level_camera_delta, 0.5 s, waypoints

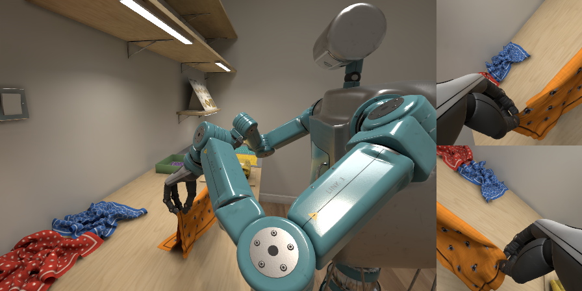R 6 296 782, 6 100 -3, -93 7 37, 0, tips 16 43 122, 21 56 124, 4 57 123. L -91 296 528, 7 100 -3, 92 -7 -38, 0, tips 16 -42 122, 21 -55 124, 4 -57 124. Base. Camera 1220, 0 22 98, 100 -1 0

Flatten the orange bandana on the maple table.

R526465463497518493500t501504499i500495498m500500500 L488465481497518494500t501495498i500504498m500500500 B500500500
